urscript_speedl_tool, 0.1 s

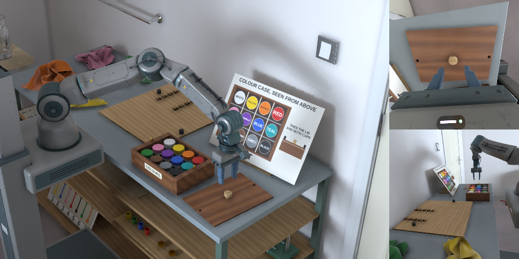R 116 1235 1676, -1 100 0, -78 -1 -62, 48. Base. Camera 2108, 0 53 85, 100 0 0

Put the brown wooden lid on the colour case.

speedl(in_tool([0.007, 0.000, 0.076, 0.01, -0.01, 0.03]), a=5)
rq_move(144)
set_base([0.000, 0.000, 0.00])
